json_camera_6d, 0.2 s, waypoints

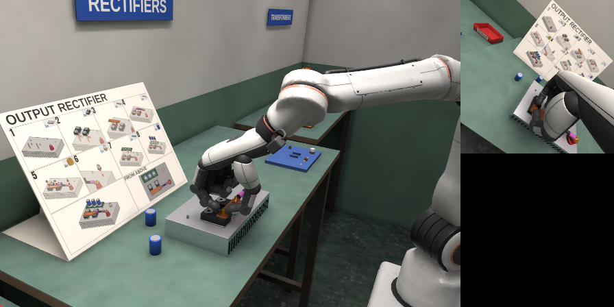R -14 123 807, -5 93 37, -93 -18 32, 2, tips 24 49 155, 25 84 157, 9 61 104, -14 58 90, -31 57 82. Base. Camera 476, 6 -93 -36
{"arm": {"position": [-0.014, 0.123, 0.807], "rotation": [-0.366, 0.329, -0.871, -0.929, -0.178, 0.323], "gripper": 0.002, "thumb": [0.024, 0.049, 0.155], "index": [0.025, 0.084, 0.157], "middle": [0.009, 0.061, 0.104], "ring": [-0.014, 0.058, 0.090], "little": [-0.031, 0.057, 0.082]}, "base": [0.000, 0.000, 0.000]}

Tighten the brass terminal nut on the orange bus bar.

{"arm": {"position": [-0.014, 0.122, 0.807], "rotation": [0.031, 0.367, -0.930, -0.997, -0.049, -0.052], "gripper": 0.003, "thumb": [0.024, 0.049, 0.155], "index": [0.025, 0.084, 0.157], "middle": [0.009, 0.062, 0.105], "ring": [-0.014, 0.057, 0.094], "little": [-0.030, 0.057, 0.084]}, "base": [0.000, 0.000, 0.000]}
